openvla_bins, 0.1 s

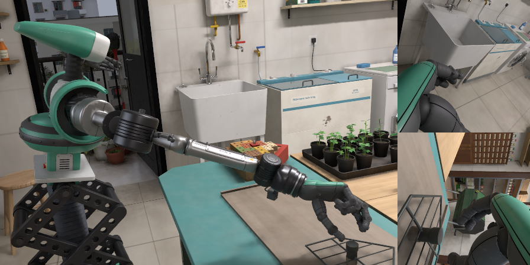R 333 213 795, 38 77 -51, 92 -32 21, 42, tips 15 18 124, 23 75 125, 6 76 126, -10 40 66, -21 39 60. L -416 -336 1804, 92 39 0, -9 22 -97, 96, tips 15 12 123, 21 -106 124, 4 -106 125, -13 -107 122, -28 -104 102. Base. Camera 1324, -8 -96 -28

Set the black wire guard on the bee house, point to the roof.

129 132 129 128 128 128 112 128 128 128 128 128 128 128 128 128 128 128 128 128 128 128 128 128 128 128 128 128 255 128 128 128 128 128 128 128 128 128 128 128 128 128 128 128 128 128 128
